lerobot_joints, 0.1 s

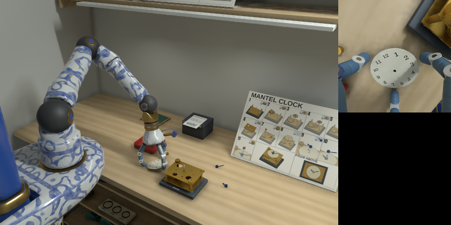R joints -30 61 -61 127 71 39 96, 367 -182 22, -9 -21 -97, -99 -6 11, 94, tips 0 -55 147, 48 27 147, -48 28 146. Torso joints 558. Base. Camera -446 -791 766, 74 50 -45, 56 -83 0
{"j1.pos": -29.8, "j2.pos": 60.7, "j3.pos": -60.7, "j4.pos": 127.4, "j5.pos": 70.7, "j6.pos": 38.9, "j7.pos": 96.4, "grip.pos": 66, "thumb_x.pos": 0.0, "thumb_y.pos": -55.2, "thumb_z.pos": 146.9, "index_x.pos": 47.8, "index_y.pos": 27.4, "index_z.pos": 146.7, "middle_x.pos": -47.8, "middle_y.pos": 27.6, "middle_z.pos": 146.2, "t1.pos": 558.0, "forward.pos": 0.0, "left.pos": 0.0, "turn_left.pos": 0.0}

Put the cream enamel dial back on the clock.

{"j1.pos": -29.8, "j2.pos": 60.7, "j3.pos": -60.5, "j4.pos": 127.6, "j5.pos": 71.1, "j6.pos": 38.5, "j7.pos": 96.1, "grip.pos": 61, "thumb_x.pos": 0.0, "thumb_y.pos": -50.7, "thumb_z.pos": 146.9, "index_x.pos": 43.3, "index_y.pos": 24.9, "index_z.pos": 146.7, "middle_x.pos": -42.1, "middle_y.pos": 24.5, "middle_z.pos": 147.2, "t1.pos": 557.8, "forward.pos": 0.0, "left.pos": 0.0, "turn_left.pos": 0.0}
